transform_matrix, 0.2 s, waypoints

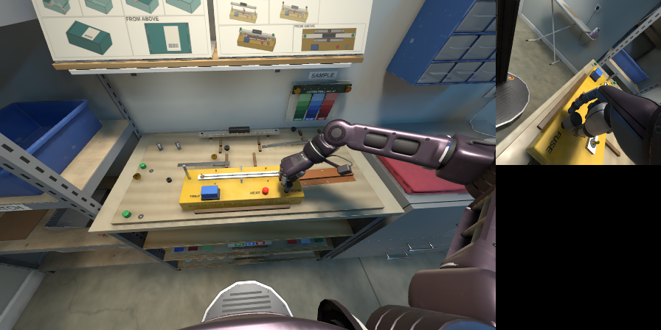R 413 -154 116, 0 0 -100, -8 100 0, 3, tips 1 29 105, 26 51 106, 5 37 59, -8 35 52, -18 34 47. Base. Camera 129 -8 542, 66 -4 -75, -7 -100 0
matrix: -0.997 -0.078 -0.001 0.413 -0.078 0.997 -0.003 -0.154 0.002 -0.003 -1.000 0.116; gripper: 0.003; thumb: 0.001 0.029 0.105; index: 0.026 0.051 0.106; middle: 0.005 0.037 0.059; ring: -0.008 0.035 0.052; little: -0.018 0.034 0.047
base: 0.000 0.000 0.000

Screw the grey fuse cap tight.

matrix: -0.998 -0.069 0.002 0.413 -0.069 0.998 0.003 -0.155 -0.002 0.003 -1.000 0.117; gripper: 0.001; thumb: 0.011 0.034 0.104; index: 0.018 0.044 0.103; ring: -0.008 0.035 0.053
base: 0.001 0.001 0.000
